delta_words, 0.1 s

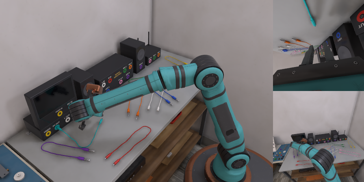R -211 858 986, 19 63 75, -97 -1 25, 29. Camera 955, -1 60 80, 100 2 0

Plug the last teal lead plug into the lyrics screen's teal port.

R left 1 down 28 near 12 tipaway 5 ccw 3 tipright 2
